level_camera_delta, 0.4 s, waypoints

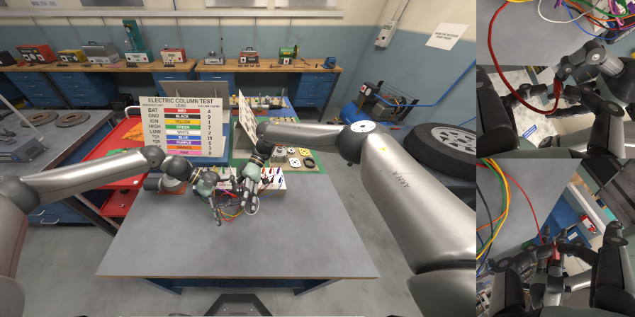R -7 523 322, -50 51 -70, 49 -50 -71, 4, tips 0 -12 128, 23 84 143, 0 10 130, -23 79 145. L -15 513 322, 83 54 -17, 48 -52 71, 23, tips 0 21 129, 23 -102 130, 0 -19 130, -23 -103 129. Base. Head 0 44. Camera 688, 0 70 72, 100 0 0

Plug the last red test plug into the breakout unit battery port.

R501501499500500500496t500515489i500505496m500474479r500500500 L501500500500500500498t500498500i500498498m500502500r500500500 B500500500 E499500
